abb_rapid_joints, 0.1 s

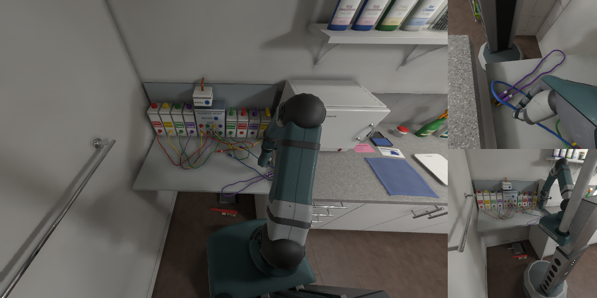R joints 20 39 109 38 -135, 476 -185 924, 18 -52 -83, -39 74 -55, 0, tips 16 37 125, 16 53 126, 6 45 63. Torso joints 712. Base. Head -10 49. Camera 17 160 1661, 64 -11 -76, -17 -99 0
MoveAbsJ [19.6,38.6,108.9,37.9,-134.5], vmax, fine, tool0;
g_MoveTo 0.0;
Set_thumb [15.7,37.0,125.0];
Set_index [16.3,53.1,126.1];
Set_middle [6.4,44.7,63.1];
Set_torso [712.2];
Set_base [0.0,0.0,0.0];
Set_head [-9.7,49.3];

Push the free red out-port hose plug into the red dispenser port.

MoveAbsJ [19.8,37.7,109.1,39.6,-134.0], vmax, fine, tool0;
Set_thumb [18.6,65.3,112.8];
Set_index [22.2,24.4,112.1];
Set_middle [6.4,44.8,63.0];
Set_head [-9.8,49.3];
